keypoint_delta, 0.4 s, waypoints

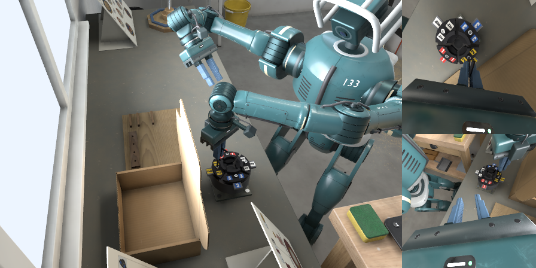R 52 601 832, 52 70 -48, -68 0 -74, 28. L 63 714 624, 0 100 -1, -68 -1 -73, 5. Base. Camera 878, 1 71 70, 100 -2 0

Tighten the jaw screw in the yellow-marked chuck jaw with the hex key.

R500500500 L500502500497500515503500485 B500500500
